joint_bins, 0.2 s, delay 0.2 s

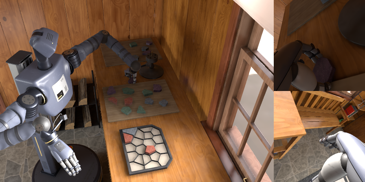R joints 67 98 -44 129 79 -81 50, 404 -416 1086, 0 0 -100, 96 -29 0, 96, tips 15 -12 123, 21 106 124, 4 106 125, -13 107 122, -28 104 102. L joints 98 80 -123 102 71 -99 156, 357 546 843, 1 0 -100, 66 -75 0, 57, tips 15 -10 125, 24 -85 126, 6 -79 125, -10 -41 66, -21 -39 59. Torso joints 666. Base. Camera 940 -1029 2143, -25 72 -64, 94 33 0

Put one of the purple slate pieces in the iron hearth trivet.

128 128 128 128 128 128 128 255 128 128 128 128 128 128 128 128 128 128 128 128 128 128 128 128 128 128 128 128 128 128 103 128 126 128 128 129 128 128 129 128 128 128 127 129 128 127 128 128 128 128
